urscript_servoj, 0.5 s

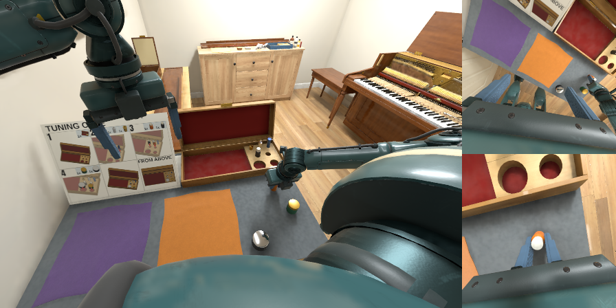R joints 20 78 -55 116 47 -58 -115, 364 -393 34, 26 -9 -96, -31 -95 1, 23. L joints 104 9 -82 87 -76 101 -99, 416 -28 371, 0 0 -100, 0 -100 0, 110. Torso joints 482. Base. Camera 101 -41 593, 63 -36 -69, -50 -87 0
servoj([0.3568, 1.3643, -0.9609, 2.0164, 0.8159, -1.0111, -2.0060]) # right
rq_move(202) # right
servoj([1.8230, 0.1584, -1.4232, 1.5235, -1.3269, 1.7648, -1.7345]) # left
rq_move(0) # left
set_torso([0.482])
set_base([0.000, 0.000, 0.0000])

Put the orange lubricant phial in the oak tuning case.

servoj([0.4608, 1.4669, -0.8686, 2.0941, 1.0176, -1.1236, -2.0961]) # right
rq_move(216) # right
servoj([1.8230, 0.1572, -1.4235, 1.5213, -1.3270, 1.7651, -1.7356]) # left
set_base([0.000, 0.000, 0.0002])
